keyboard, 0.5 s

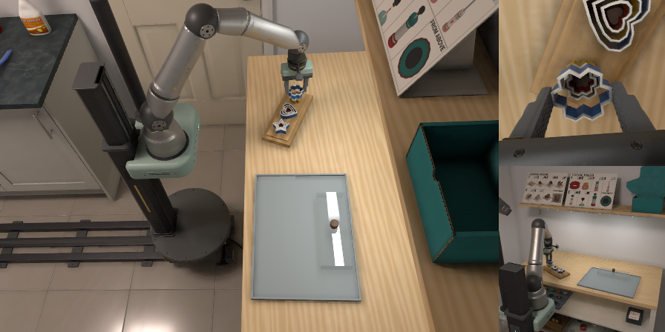R 103 1119 1126, 0 100 0, -99 0 -11, 59. Camera 2087, -6 82 57, 100 7 0

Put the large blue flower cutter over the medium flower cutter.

> f17 x10
